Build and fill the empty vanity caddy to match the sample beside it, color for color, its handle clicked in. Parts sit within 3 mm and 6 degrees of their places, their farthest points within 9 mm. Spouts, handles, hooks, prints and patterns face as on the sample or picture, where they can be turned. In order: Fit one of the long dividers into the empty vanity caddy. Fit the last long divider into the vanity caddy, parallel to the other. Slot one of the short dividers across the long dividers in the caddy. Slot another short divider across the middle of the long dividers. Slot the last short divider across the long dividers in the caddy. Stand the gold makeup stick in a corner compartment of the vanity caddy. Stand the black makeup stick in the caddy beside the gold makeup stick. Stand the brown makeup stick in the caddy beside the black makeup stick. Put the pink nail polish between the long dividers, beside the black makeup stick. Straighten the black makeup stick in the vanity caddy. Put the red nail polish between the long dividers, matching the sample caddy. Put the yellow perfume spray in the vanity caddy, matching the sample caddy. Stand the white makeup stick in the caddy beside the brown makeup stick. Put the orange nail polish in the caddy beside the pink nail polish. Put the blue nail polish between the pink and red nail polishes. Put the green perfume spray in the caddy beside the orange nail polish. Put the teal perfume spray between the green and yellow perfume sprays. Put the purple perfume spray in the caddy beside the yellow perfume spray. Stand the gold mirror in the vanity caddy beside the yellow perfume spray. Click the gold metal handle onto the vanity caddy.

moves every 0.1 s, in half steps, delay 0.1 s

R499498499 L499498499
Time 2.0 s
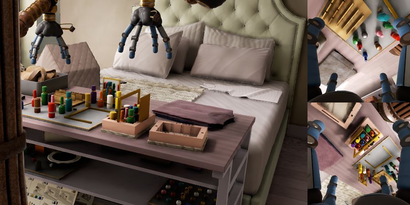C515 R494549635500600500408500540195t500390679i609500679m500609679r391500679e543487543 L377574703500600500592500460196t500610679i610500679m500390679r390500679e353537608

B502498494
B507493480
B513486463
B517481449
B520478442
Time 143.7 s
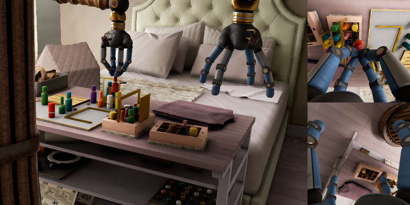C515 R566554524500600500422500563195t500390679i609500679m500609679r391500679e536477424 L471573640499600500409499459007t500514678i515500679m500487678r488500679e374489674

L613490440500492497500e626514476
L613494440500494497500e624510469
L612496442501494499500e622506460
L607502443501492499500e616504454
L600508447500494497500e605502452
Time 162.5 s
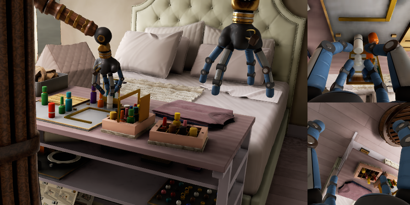C515 R566554524500600500422500563195t500390679i609500679m500609679r391500679e536477424 L451610706510596526409519464045t500533679i533500679m501468679r467500679e353492671

hold
hold
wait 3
L500498500
hold
hold
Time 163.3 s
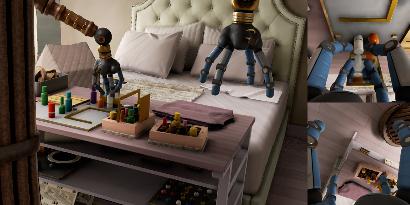C515 R566554524500600500422500563195t500390679i609500679m500609679r391500679e536477424 L451610706510596526409519464045t500533679i533500679m501468679r467500679e353492671

hold
L499516501t500495500i494500500m499505500r505500500
L499532504
L500534506t500495500i494500500m500505500r505500500
L500526506t500495500i494500500m500505500r505500500e518510496
L499518501t500495500i494500500m500505500r505500500e516506499
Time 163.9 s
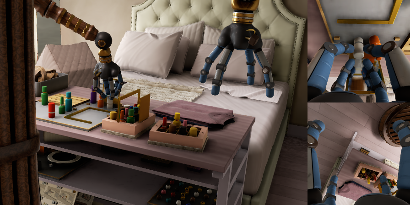C515 R566554524500600500422500563195t500390679i609500679m500609679r391500679e536477424 L452616707510596526409519464036t500527679i527500679m500472679r472500679e357495670

L499508501t500495500i494500500m500505500r505500500
L499502499t500495500i493500499m500506500r506500500
Lt500499500i498500499m500506500r506500500
L497500500t500495497i491500495m500508496r508500496
L499498501t500489493i483500490m500516490r516500490
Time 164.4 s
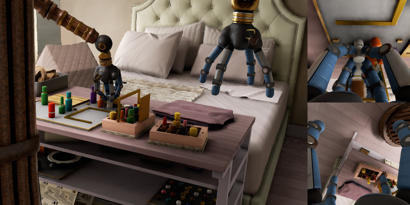C515 R566554524500600500422500563195t500390679i609500679m500609679r391500679e536477424 L452618707510596526409520464026t500523680i523500680m500477680r477500680e357496670

L497488500t500487492i480500488m500519488r519499488
L497470500t500490495i484500492m500514492r515499492
L497446500r514499493
L497426500e483462520
L497416500t500489495i483500491m500515492r515499492e483454523
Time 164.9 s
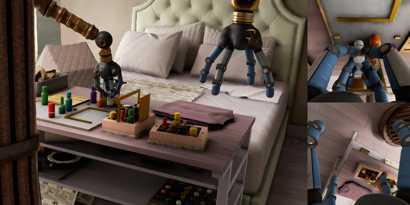C515 R566554524500600500422500563195t500390679i609500679m500609679r391500679e536477424 L452609707510596526409520464024t500522678i521500679m500479678r478501678e353490672

L500416494t500488494i481500490m500517491r517499491e486454520
L507422484t500486492i479500488m500519489r519499489e494462517
L518430467497498500500i478500487m500520488r520500488e506472514
L537440438e523484511
L554446415499498501500e542494508
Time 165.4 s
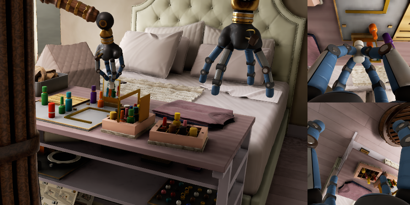C515 R566554524500600500422500563195t500390679i609500679m500609679r391500679e536477424 L455588702510596525409520463023t500521678i521500679m500479678r478501678e352481676

L562456401499496501500e558506504
L566466394e569512501
L566474391497496500500e578516498
L566480388496496501500e583520493
L568482390e589524487
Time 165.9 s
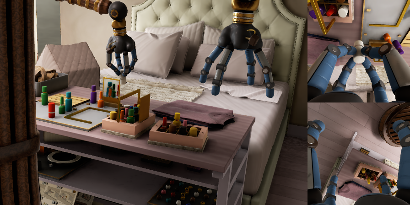C515 R566554524500600500422500563195t500390679i609500679m500609679r391500679e536477424 L473578674509597524410518460023t500521678i521500679m500479678r478501678e370484676

L566486391499498501500e592524481
L565492390497496500500t500488494i481501490m500516491r517499491e595526476
L568494390497496500500t500487493i479501489m500518490r519499490e597524470
L568500390497498500500t500486492i478501488m500520489r520499489e600526462
L566504391497498500500e600524456
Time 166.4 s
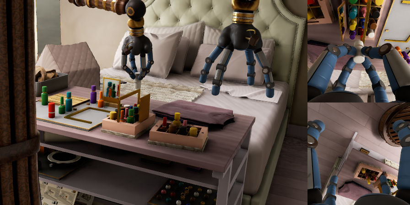C515 R566554524500600500422500563195t500390679i609500679m500609679r391500679e536477424 L492576644507597522411516457023t500521678i521500679m500479678r478501678e396491669

L565508390497496500500i478501487e599524449
L563514391e597524442
L561522397499498499500e590524438
L556530407499498499500e579522438
L544540425497498497500e561522442
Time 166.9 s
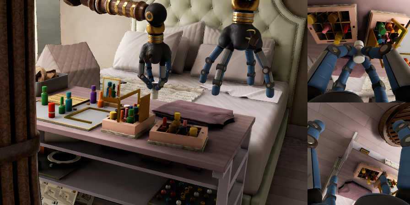C515 R566554524500600500422500563195t500390679i609500679m500609679r391500679e536477424 L511580615505598521413514454023t500521678i521500679m500479678r478500678e421497653

L531548446
L514560472
L503568492
L497566503e501522479
L497556503e504516482
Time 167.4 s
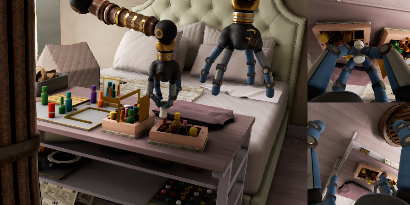C515 R566554524500600500422500563195t500390679i609500679m500609679r391500679e536477424 L517597604505598520413514453023t500521678i521500679m500479678r478500678e427504643

L497538500e503512486
L496524499
L496510501500500500500
hold
hold
